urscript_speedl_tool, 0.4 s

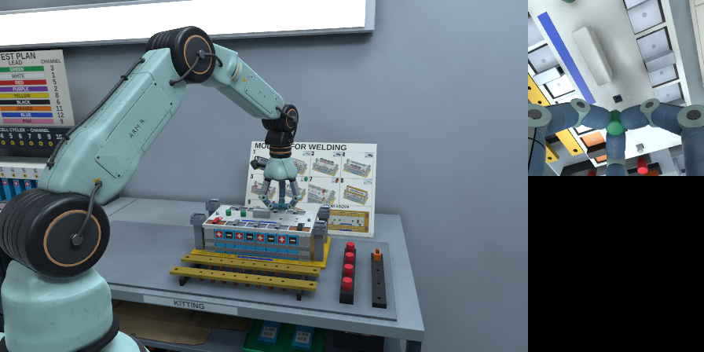R 36 389 997, -1 100 -2, 92 1 39, 10, tips 0 -14 132, 11 6 132, -11 6 132. Base. Camera 526, -1 28 96, 100 3 0

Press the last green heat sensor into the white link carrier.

speedl(in_tool([0.009, -0.001, 0.031, -0.02, 0.00, 0.00]), a=5)
rq_move(255)
set_thumb([0.000, 0.000, 0.000])
set_index([0.000, 0.000, 0.000])
set_middle([0.000, 0.000, 0.000])
set_base([0.000, 0.000, 0.000])
